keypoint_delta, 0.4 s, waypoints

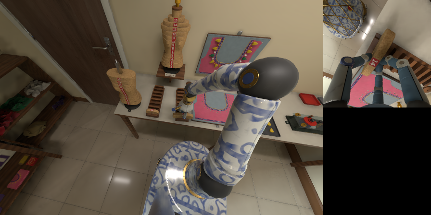R 154 672 374, 0 100 0, 9 0 100, 12, tips 0 -21 147, 6 9 142, -5 9 142. Base. Camera 742, 0 84 53, 100 0 0

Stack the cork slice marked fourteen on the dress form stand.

R500492500501499513499499488t500527485i482483483m519482482 B500500500
